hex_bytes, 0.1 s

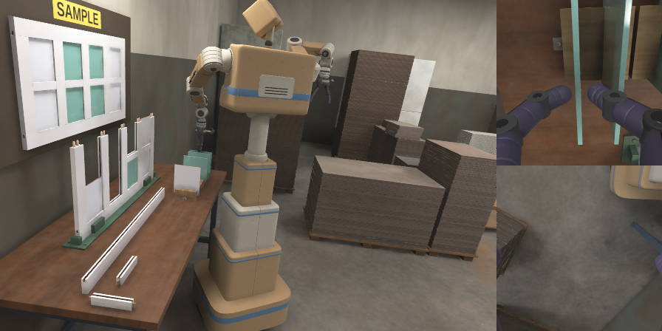R 472 161 2007, 0 100 0, -91 0 -42, 126, tips 0 -74 146, 0 74 147. L -252 542 1950, 1 100 2, -7 2 -100, 13, tips 0 15 146, 0 -14 146. Base. Camera 1453, 3 30 95, 99 -11 0

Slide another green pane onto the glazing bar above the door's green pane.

8008008008008008000008008008008008008007FE7FE840800800800E52800800800800800800800800800
